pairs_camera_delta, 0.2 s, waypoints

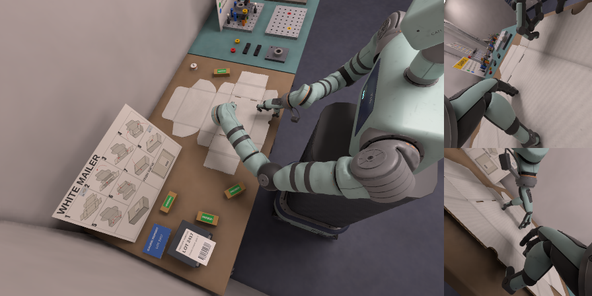R 197 -152 1027, -11 36 93, -94 -35 3, 31, tips 13 9 92, 13 68 92, 5 37 63. L 36 -142 1055, -8 35 93, -34 87 -36, 81, tips 11 9 102, 17 -85 105, 4 -90 106. Base. Camera 896, -12 -44 -89

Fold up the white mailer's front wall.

R: position x=-8 y=-5 z=-5 rotation rx=+0.7 ry=-1.4 rz=+0.9 grip=-17 thumb thumb_x=+0 thumb_y=+7 thumb_z=-4 index index_x=+0 index_y=+0 index_z=+0 middle middle_x=+0 middle_y=+0 middle_z=+1 | L: position x=+2 y=+7 z=+10 rotation rx=-1.2 ry=+0.3 rz=+0.5 grip=-12 thumb thumb_x=+6 thumb_y=-2 thumb_z=+1 index index_x=+6 index_y=+12 index_z=+2 middle middle_x=+0 middle_y=+0 middle_z=+0 | base forward=+0 left=+0 turn_left=+0.0
